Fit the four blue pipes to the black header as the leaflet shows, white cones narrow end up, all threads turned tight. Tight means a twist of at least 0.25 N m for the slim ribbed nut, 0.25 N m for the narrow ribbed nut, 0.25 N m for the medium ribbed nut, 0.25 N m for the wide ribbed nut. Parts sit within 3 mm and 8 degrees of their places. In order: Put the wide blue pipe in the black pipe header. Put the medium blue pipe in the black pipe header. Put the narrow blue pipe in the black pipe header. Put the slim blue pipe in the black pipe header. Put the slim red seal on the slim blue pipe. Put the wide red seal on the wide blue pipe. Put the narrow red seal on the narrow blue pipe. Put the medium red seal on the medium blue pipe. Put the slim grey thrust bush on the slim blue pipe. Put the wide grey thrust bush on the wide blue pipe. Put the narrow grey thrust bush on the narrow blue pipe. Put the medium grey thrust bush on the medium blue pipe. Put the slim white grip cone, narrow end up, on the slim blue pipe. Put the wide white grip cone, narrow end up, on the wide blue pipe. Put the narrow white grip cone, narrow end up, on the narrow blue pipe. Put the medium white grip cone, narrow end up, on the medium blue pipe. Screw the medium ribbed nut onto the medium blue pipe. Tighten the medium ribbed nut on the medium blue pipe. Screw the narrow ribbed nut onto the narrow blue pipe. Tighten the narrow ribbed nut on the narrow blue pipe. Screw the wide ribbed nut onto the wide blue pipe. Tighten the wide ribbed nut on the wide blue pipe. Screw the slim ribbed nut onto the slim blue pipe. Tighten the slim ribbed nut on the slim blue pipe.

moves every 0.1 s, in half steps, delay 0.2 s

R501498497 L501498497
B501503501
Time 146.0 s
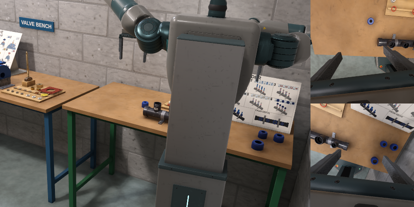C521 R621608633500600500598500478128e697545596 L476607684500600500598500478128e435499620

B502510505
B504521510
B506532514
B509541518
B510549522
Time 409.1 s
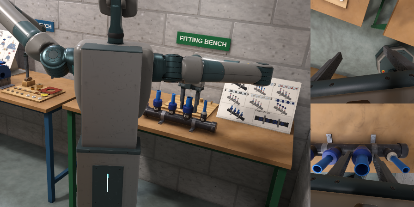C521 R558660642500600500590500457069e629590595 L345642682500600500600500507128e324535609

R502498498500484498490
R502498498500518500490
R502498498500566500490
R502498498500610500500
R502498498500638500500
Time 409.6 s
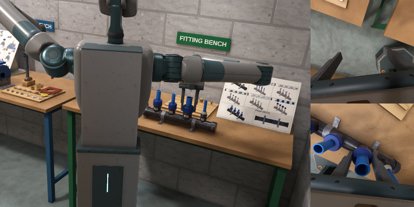C521 R557660642499600500599501489057e629589595 L345642682500600500600500507128e324535609

R502498498500650500500
R502498498500654500500
R502498498500654500500
R502498498500654500500e498498506
R502498498500654500500
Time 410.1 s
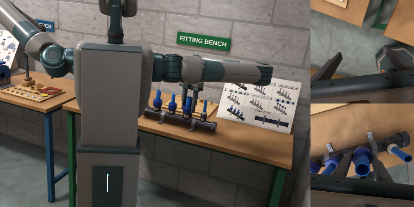C521 R557660642500600500559500420057e629590595 L345642682500600500600500507128e324535609

R502498498500654500500
R502498498500656500500
R502498498500656500500
R502498498500656502500
R502498496500654502500
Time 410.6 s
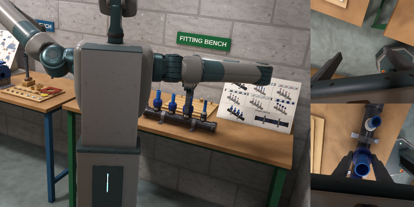C521 R557660642500600500460500409057e629590596 L345642682500600500600500507128e324535609

R502498496500654502500
R502498496500654502500e500496500
R502498496500656502500
R502498496500656502500
R500498496500656502500
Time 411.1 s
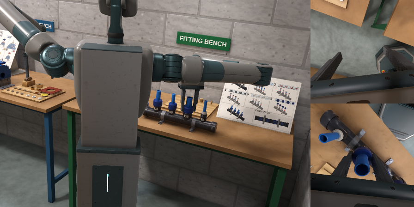C521 R558660642500600500400500490057e629590596 L345642682500600500600500507128e324535609

R500498496500654502500
R500498496502654502500
R500498496502654500500
R500498496502654500500
R500498498502638500500
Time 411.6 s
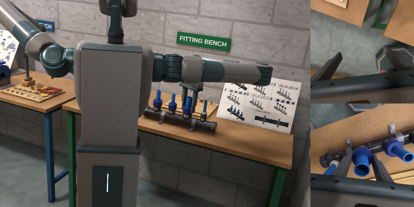C521 R558660642500600500452500588057e629590596 L345642682500600500600500507128e324535609

R500498498502594500500
hold
hold
hold
hold
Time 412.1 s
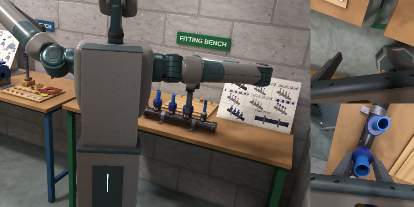C521 R558660642500600500521500598057e629591596 L345642682500600500600500507128e324535609

R500498498502500500512
hold
hold
hold
R500498498500498500500
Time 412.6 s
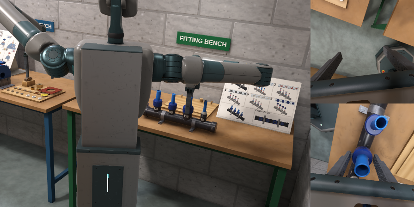C521 R558660642500600500523500597069e629591596 L345642682500600500600500507128e324535609

R500498498500462500500e502494502
R500498498500416500500
R500498498500378500500
R500498498500358500500
R500498498500350500500
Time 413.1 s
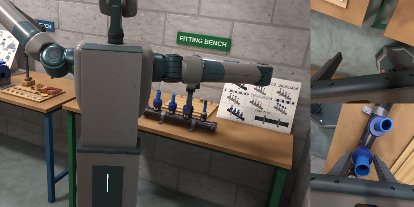C521 R558660642500600500506500600069e629590596 L345642682500600500600500507128e324535609

R500498498500348500500
R500498498500348500500
R500500498500348500500
R500500498502346500500
R500500498502346500500e500494502
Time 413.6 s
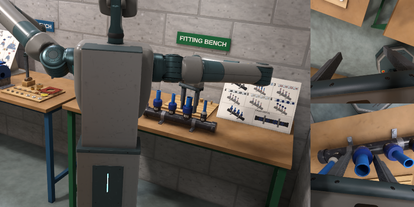C521 R558660642500600500419500558069e629590596 L345642682500600500600500507128e324535609

R500498498502346500500
R500498498500348500500
R500498498500348498500
R500498498500348498500
R500498498500348500500
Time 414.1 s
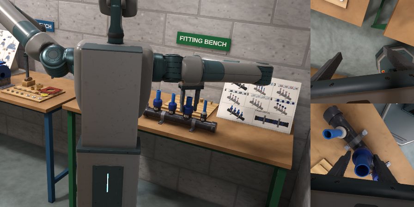C521 R558660642500600500409500458069e629589595 L345642682500600500600500507128e324535609

R500498498500348500500
R500498498500348500500
R500498498500346500500
R500498498500346500500
R500498498500346500500
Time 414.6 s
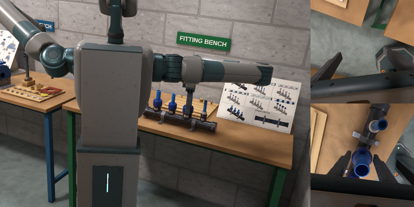C521 R558660642500600500492500400069e629590595 L345642682500600500600500507128e324535609

R500500498500348500500e498496506
R500500498500348498500
R500498498500348498460
R500498498500380500460
R500498498500426500460
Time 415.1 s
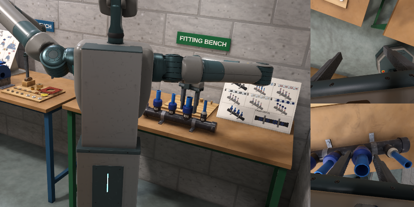C521 R558660642500600500583500444069e629590595 L345642682500600500600500507128e324535609

R502498498500468500490
R502498498500492500490
R502498498500530500490
R502498498500578500500
R502498498500618500500
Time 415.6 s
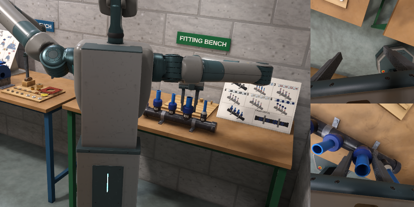C521 R558660642500600500600500494057e629590596 L345642682500600500600500507128e324535609

R502498498500640500500
R502498498500648500500
R502498498500650500500
R502498498500652500500
R502498498500652500500
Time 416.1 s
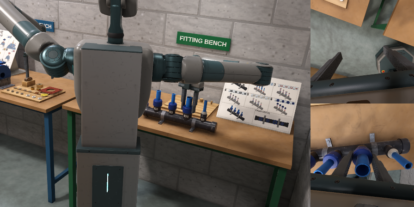C521 R557660642500600500572500430057e629590596 L345642682500600500600500507128e324535609

R502498498500652500500e500496504
R502498498500652500500
R502498498500652500500
R502498498500652500500
R502498496500652500500
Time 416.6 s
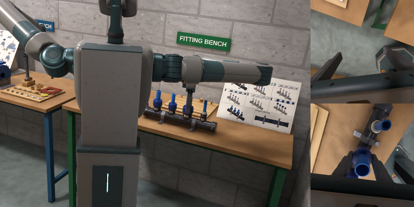C521 R557661642500600500477500403057e629590596 L345642682500600500600500507128e324535609

R502498496500652500500
R502498496500652500500
R502498496500652500500
R502498496500652500500
R502498496500652500500
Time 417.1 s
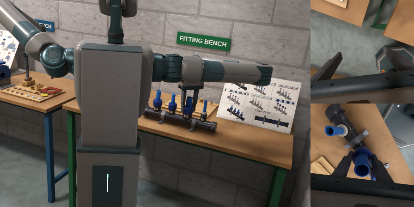C521 R557661642500600500404500471057e629590596 L345642682500600500600500507128e324535609

R502498496500652500500e502494502
R500498496500652500500
R500498496500650500500
R500498496502638500500
R500498496502618500500
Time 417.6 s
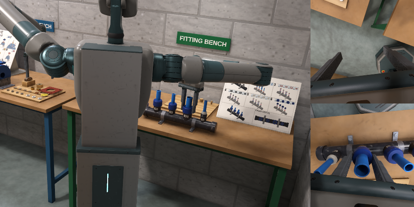C521 R558661642500600500426500567057e629590596 L345642682500600500600500507128e324535609

R500498496502584500500
hold
hold
hold
hold
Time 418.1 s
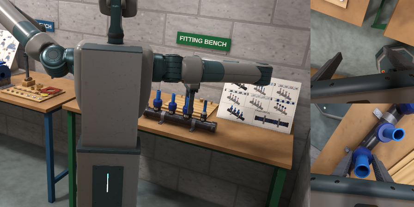C521 R557661642501600500488500599058e629590596 L345642682500600500600500507128e324535609

hold
R502498498500506500512
hold
hold
R500498498
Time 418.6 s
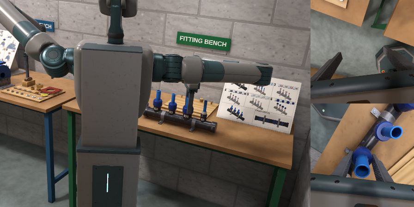C521 R558661642500600500492500600069e629590596 L345642682500600500600500507128e324535609

R500494498
R500484498
R500466498500494500500
R500436498500480500500
R498410500500466500500
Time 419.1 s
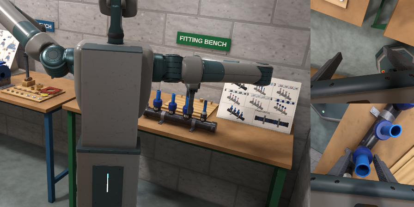C521 R558660642500600500494500600069e629590596 L345642682500600500600500507128e324535609

R494392502500452500500
R487390511500442500500
R472404526500434500500
R455426545500428500489e469492597
R435458567500422500500e451500624
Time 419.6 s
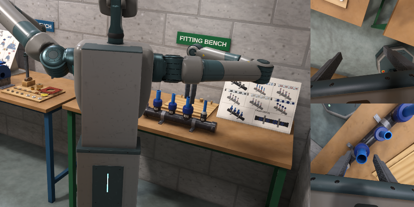C521 R557644643500600501471500596069e628587598 L345642682500600500600500507128e324535609

R420486584500418500500e440508637
R411512593500414500500
R409530595500412500500
R409544593500410500500
R411552591502408500500
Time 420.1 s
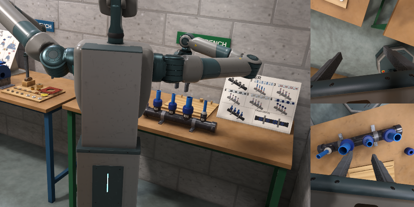C521 R543636658500600500422500563058e616588625 L345642682500600500600500507128e324535609

R413560591502408500500
R413564591502408500500
R415568591502408500500
R416570589502410500500e415538575
R418572588502412502500e417534566
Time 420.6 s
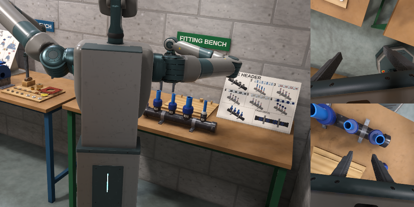C521 R526646675500600499401500510058e603595642 L345642682500600500600500507128e324535609

R420574586502414502500
R422574584502418502500
R426572578504424502500
R437564569504430502500
R450554556504436502500
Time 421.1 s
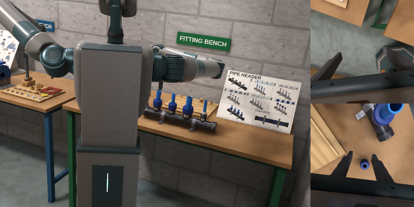C521 R510660692500600499413500451058e585602656 L345642682500600500600500507128e324535609

R465540539502442500500
R478526526502452500500
hold
hold
R500500500502494502500
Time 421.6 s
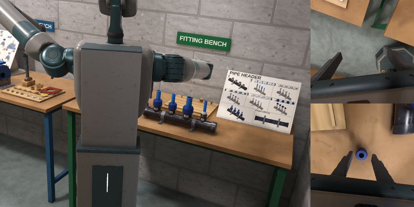C521 R499671703501600499442500419058e573606662 L345642682500600500600500507128e324535609

hold
hold
hold
R502510498
R502524500
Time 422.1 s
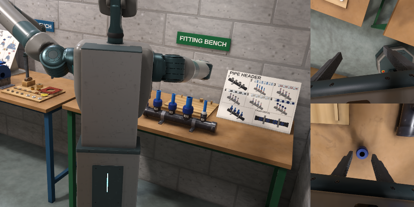C521 R498671704500600500448500415058e573607662 L345642682500600500600500507128e324535609

R502538500
R502544500
R500542498
R502536498
R502524498
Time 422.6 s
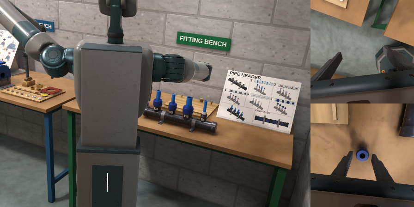C521 R498676704500600500448500415058e573609662 L345642682500600500600500507128e324535609

R502514498
hold
hold
R500500498
R500500498500500500460
